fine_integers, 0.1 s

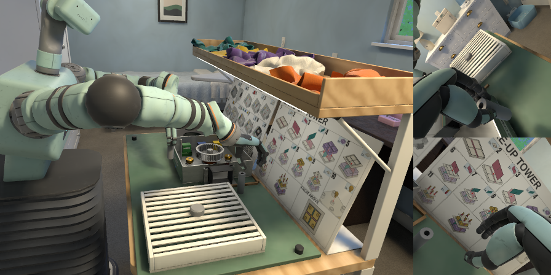R 638 -296 145, 24 0 -97, 97 0 24, 33, tips 13 17 104, 17 62 105, 4 62 105. L 440 -61 132, 0 0 -100, -4 100 0, 13, tips 13 -26 104, 18 -50 105, 3 -53 105. Base. Camera 296 -978 521, 27 89 -37, 96 -27 4
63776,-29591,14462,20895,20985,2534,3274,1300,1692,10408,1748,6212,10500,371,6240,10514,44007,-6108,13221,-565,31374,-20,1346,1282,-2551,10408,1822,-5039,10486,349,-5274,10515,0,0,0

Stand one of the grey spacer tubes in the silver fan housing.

63761,-29571,14465,20891,20984,2521,3286,1313,1658,10413,1745,6218,10498,375,6247,10510,45430,-3699,17657,-2696,31278,3,0,1395,-3538,10162,1759,-4455,10322,367,-4840,10361,0,-4,1
